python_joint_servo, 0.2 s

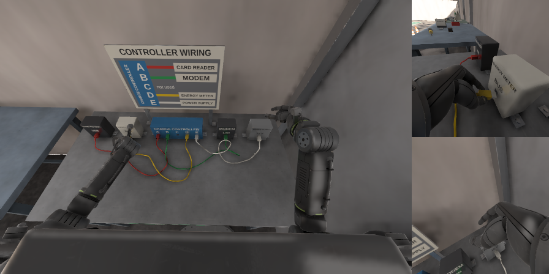R joints 2 12 9 131 19 -69 67, 522 -236 264, 59 61 -53, 72 -69 0, 18, tips 13 18 105, 12 61 105, 5 36 62, -9 34 55, -18 32 50. L joints 7 34 -19 92 -16 -70 135, 539 405 50, 67 0 -74, 4 -100 3, 5, tips 8 -27 104, 13 -49 106, 6 -38 52, -9 -36 47, -18 -35 42. Torso joints 825. Base. Camera 126 2 665, 57 1 -82, 2 -100 0
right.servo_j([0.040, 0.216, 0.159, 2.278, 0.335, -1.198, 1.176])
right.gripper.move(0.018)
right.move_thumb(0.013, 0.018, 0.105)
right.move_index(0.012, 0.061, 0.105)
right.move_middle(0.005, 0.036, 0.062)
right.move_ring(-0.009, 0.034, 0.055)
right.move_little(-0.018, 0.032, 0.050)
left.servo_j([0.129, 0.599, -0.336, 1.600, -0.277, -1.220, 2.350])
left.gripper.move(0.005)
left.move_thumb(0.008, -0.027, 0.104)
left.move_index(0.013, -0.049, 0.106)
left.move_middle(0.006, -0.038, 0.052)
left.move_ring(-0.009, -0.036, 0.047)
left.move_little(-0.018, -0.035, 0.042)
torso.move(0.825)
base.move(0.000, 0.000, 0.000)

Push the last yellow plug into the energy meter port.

right.servo_j([0.039, 0.216, 0.160, 2.279, 0.335, -1.198, 1.176])
right.move_ring(-0.009, 0.033, 0.055)
right.move_little(-0.017, 0.033, 0.049)
left.servo_j([0.104, 0.609, -0.327, 1.626, -0.276, -1.224, 2.355])
left.gripper.move(0.000)
left.move_thumb(0.015, -0.052, 0.094)
left.move_index(0.018, -0.025, 0.093)
base.move(0.000, 0.000, 0.001)
